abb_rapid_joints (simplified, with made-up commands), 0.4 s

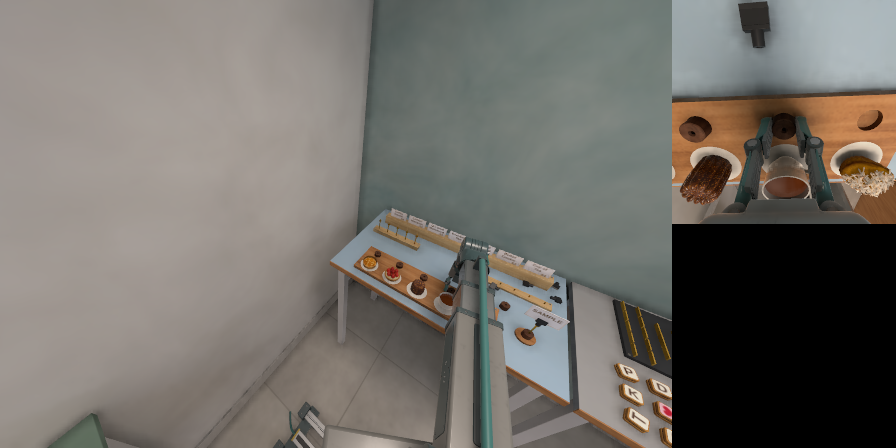R joints 20 88 81 81 0 -88 11, 635 -209 33, 0 -1 -100, -51 -86 0, 29. Torso joints 652. Base. Camera 40 181 795, 78 10 -62, 13 -99 0
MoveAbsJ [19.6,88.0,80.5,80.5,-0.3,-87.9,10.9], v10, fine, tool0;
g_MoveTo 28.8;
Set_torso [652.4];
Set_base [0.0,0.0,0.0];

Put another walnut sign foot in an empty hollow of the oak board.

MoveAbsJ [19.6,87.9,80.5,80.5,-0.3,-87.8,10.9], v10, fine, tool0;
g_MoveTo 45.5;
Set_base [-0.1,-0.1,0.0];
